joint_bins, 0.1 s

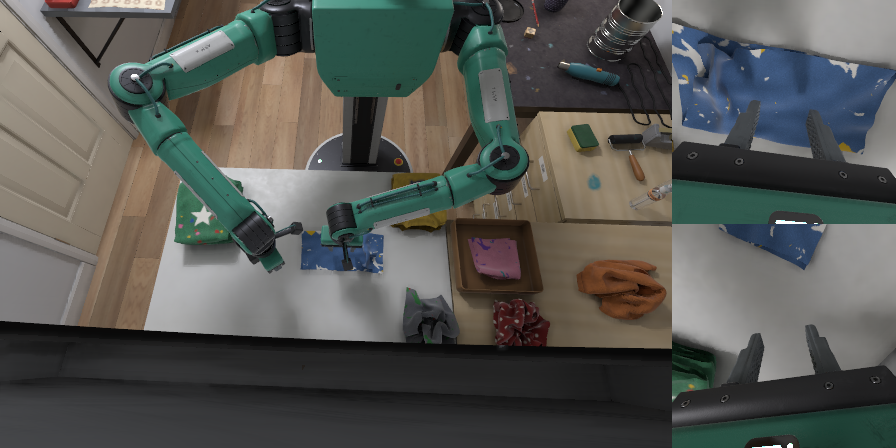R joints 105 43 -120 94 -80 70 -79, 627 -275 110, -1 0 -100, 82 57 -1, 47. L joints 86 5 -103 81 88 -76 -104, 571 -85 45, 0 0 -100, -2 -100 0, 52. Torso joints 597. Base. Camera 865 -86 970, -37 -2 -93, -2 100 -1

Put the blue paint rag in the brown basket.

129 128 128 127 129 128 131 109 126 127 127 126 127 129 129 120 128 128 128 128
